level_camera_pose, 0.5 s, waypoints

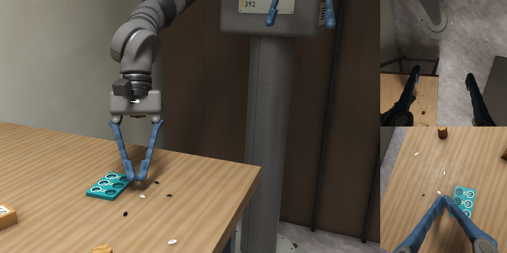R -103 334 652, 2 92 -40, -100 0 -4, 0. L 254 70 908, 0 100 0, 88 0 -48, 124. Camera 365, 0 34 94, 100 0 0
R474583413502592460400500496000 L563517477500600500588500452124

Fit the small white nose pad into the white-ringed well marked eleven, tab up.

R456584409493584447401500513000
